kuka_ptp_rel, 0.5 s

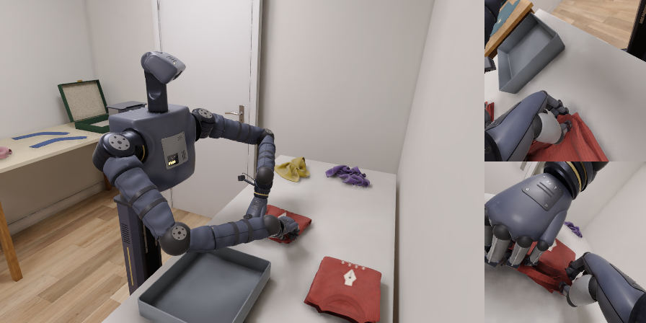R joints 52 10 -74 71 94 -39 -51, 508 156 27, 2 35 -94, 5 93 35, 1, tips 17 45 121, 20 62 126, 4 60 125, -13 54 122, -28 57 109. L joints 61 54 -87 119 74 -62 -26, 375 162 28, 0 29 -96, 0 96 29, 0, tips 17 -45 122, 22 -60 126, 5 -58 125, -13 -53 121, -28 -54 110. Torso joints 706. Base. Camera 858 -829 742, -45 82 -36, 87 49 2

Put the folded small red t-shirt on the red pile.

R: PTP_REL {A1 9.37, A2 -2.47, A3 -4.75, A4 2.29, A5 -5.44, A6 -4.54, A7 14.83}
R: GRIP(0.0)
R: SET_index({index_x 0.7, index_y -1.7, index_z -0.6})
R: SET_little({little_x -0.1, little_y -1.0, little_z 0.0})
L: PTP_REL {A1 2.05, A2 6.63, A3 4.37, A4 3.50, A5 8.82, A6 1.14, A7 -4.17}
SET_torso({t1 0.9})
